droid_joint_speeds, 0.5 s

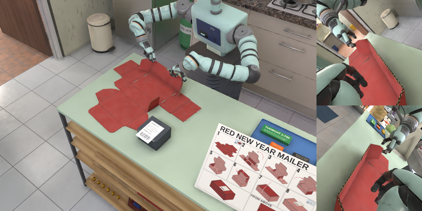R joints 74 55 -36 104 124 -93 5, 522 -108 99, 0 0 -100, 15 99 0, 34, tips 16 5 91, 13 67 91, 5 36 62. L joints 83 64 -51 103 129 -80 -5, 525 119 97, 0 0 -100, -13 99 0, 34, tips 17 -6 91, 13 -67 92, 5 -37 62. Torso joints 141. Base. Camera 1414 921 1102, -48 -51 -71, -73 68 1

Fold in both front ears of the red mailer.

[-0.09, 0.27, -0.03, 0.44, -0.47, 0.26, 0.81, 0.65, -0.006, 0.010, -0.001, 0.000, 0.000, 0.000, 0.000, 0.000, 0.000, -0.02, 0.29, -0.07, 0.43, -0.53, 0.32, 0.86, 0.64, -0.008, -0.011, -0.002, 0.000, 0.000, 0.000, 0.000, 0.000, 0.000, 0.000, 0.000, 0.000, 0.000]
